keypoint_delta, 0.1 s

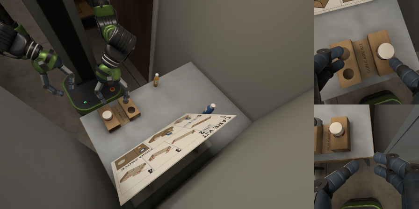R -321 525 335, 34 81 -48, -82 0 -57, 22, tips 0 -20 146, 12 19 146, -12 19 146. L -130 553 316, 13 87 -48, -97 1 -24, 70, tips 0 44 145, 12 -43 147, -12 -43 147. Base. Camera 687, 8 88 48, 100 -9 0

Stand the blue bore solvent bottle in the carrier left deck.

R500500500504500502497500497i500500500m500500500 L559502518507499493512498508t500501500i500499500m500499500 B500500500
